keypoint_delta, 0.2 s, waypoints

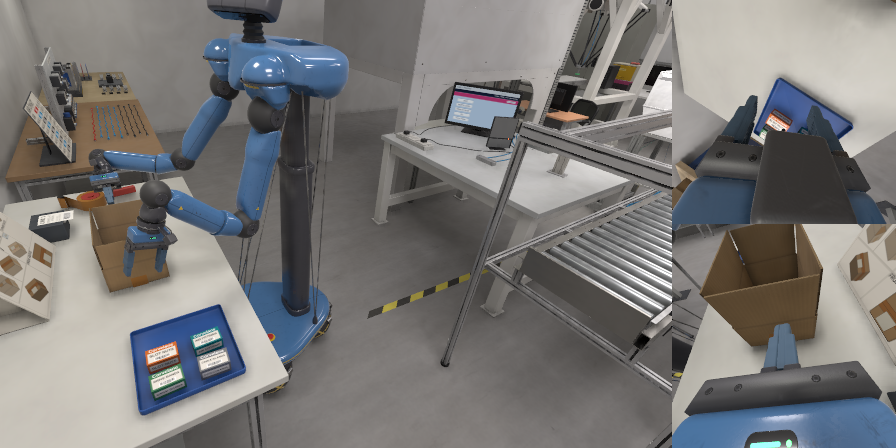R -825 706 1198, 46 47 -75, -85 0 -53, 0. L -501 667 776, -24 94 -24, 66 34 67, 72. Base. Camera 870, 3 53 85, 100 -6 0

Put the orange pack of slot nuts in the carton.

L521516448488497528550512484 B500500500
